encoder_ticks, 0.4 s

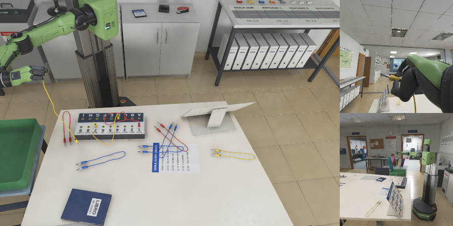R joints 3 91 46 103 125, 368 -524 595, 14 86 -50, 67 29 69, 2, tips 18 34 106, 20 57 108, 7 46 62, -10 43 56. Torso joints 790. Base. Camera 1279 -783 1358, -39 50 -77, 72 68 8
2084,3082,2574,3221,3473,2,18,34,106,20,57,108,7,46,62,-10,43,56,790,0,0,2048

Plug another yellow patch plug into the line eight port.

2084,3083,2574,3221,3473,0,21,43,102,21,49,103,7,46,62,-10,43,56,790,0,0,2048
